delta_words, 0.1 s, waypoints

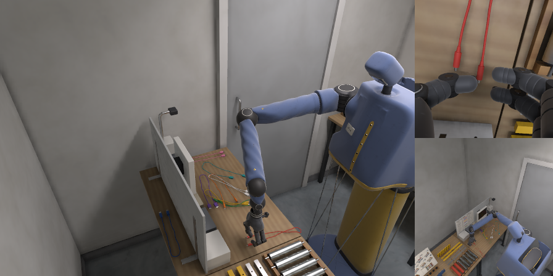R 201 1337 1013, -4 100 -5, 45 -3 -89, 18, tips 0 -20 158, 15 20 160, -15 20 160. Base. Camera 1389, -2 56 83, 100 3 0

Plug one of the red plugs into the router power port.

R down 31 tipaway 0 close 1t500499500i500498500m500500500 B500500500
